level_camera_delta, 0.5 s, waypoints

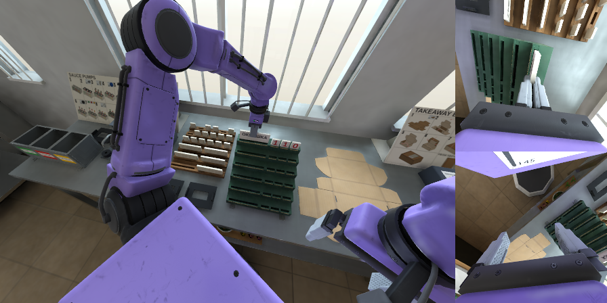R 197 313 24, 0 100 0, -73 0 68, 94. L 112 462 474, 0 100 0, 22 0 98, 7. Base. Head 43 51. Camera 694, 0 78 63, 100 0 0

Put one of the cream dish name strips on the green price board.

R500500500 L500513499500500500493
